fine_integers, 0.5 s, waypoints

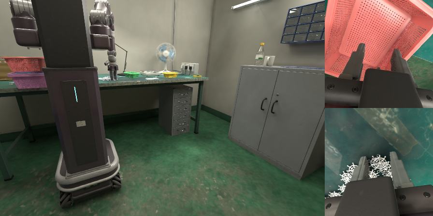R 357 -292 768, -2 1 -100, -71 71 2, 41. L 326 245 1014, -1 0 -100, 19 -98 0, 50. Base. Camera -1108 -65 963, 84 -43 -32, -45 -89 2
35721,-29240,76794,12003,-28878,-267,4116,32633,24453,101395,31266,3004,-91,5036,0,0,0

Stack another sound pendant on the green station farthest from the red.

35704,-29222,76536,12006,-28884,-262,4116,32653,24433,101391,31273,3005,-88,5036,-9,-22,1
